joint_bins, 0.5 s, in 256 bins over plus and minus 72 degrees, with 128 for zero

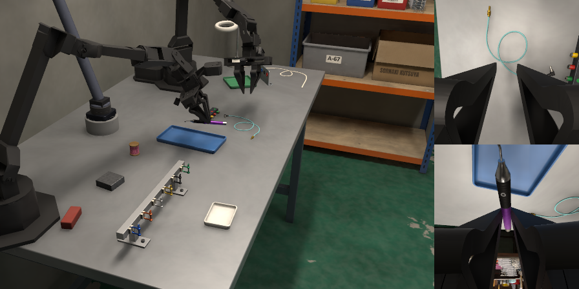R joints 68 32 76 -31 57 66, 347 16 88, 51 13 -85, -27 96 -2, 9. L joints 30 6 108 17 50 107, 403 218 111, 14 -34 -93, -99 4 -17, 22. Camera 747 -1060 622, -29 83 -47, 94 34 2

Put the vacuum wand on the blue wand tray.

139 139 112 122 157 167 0 128 128 128 128 128 128 83
